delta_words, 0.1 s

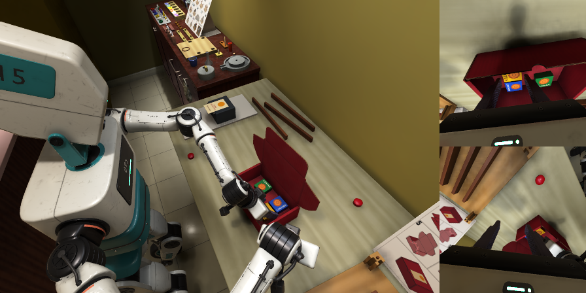R 132 703 244, 27 92 29, -87 10 49, 70. L 92 836 435, 44 86 24, -48 0 88, 64. Base. Camera 874, -8 74 67, 99 11 0

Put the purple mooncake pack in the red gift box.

R right 0 L left 3 up 48 away 1 tipaway 0 B500500500
